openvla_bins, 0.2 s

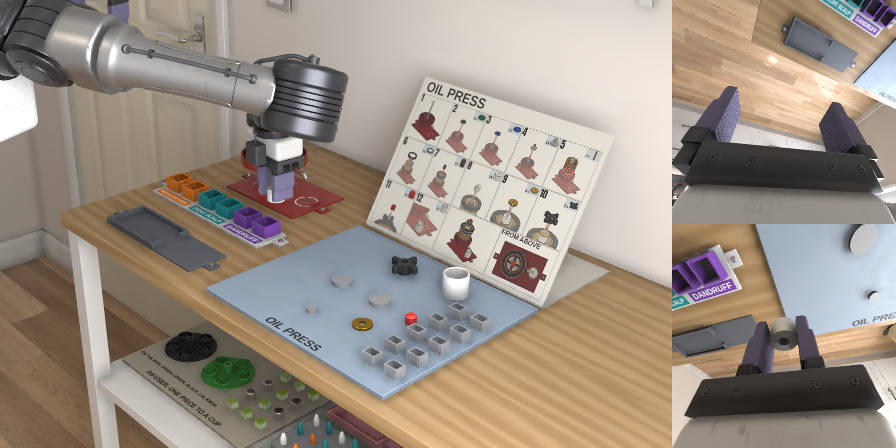R -102 -59 1693, 0 90 44, 61 35 -72, 28. L -423 -361 1771, -1 90 44, 83 25 -50, 94. Base. Camera 837, 1 -90 -44

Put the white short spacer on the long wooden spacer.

126 98 151 128 117 123 0 128 128 128 128 128 128 255 128 128 128
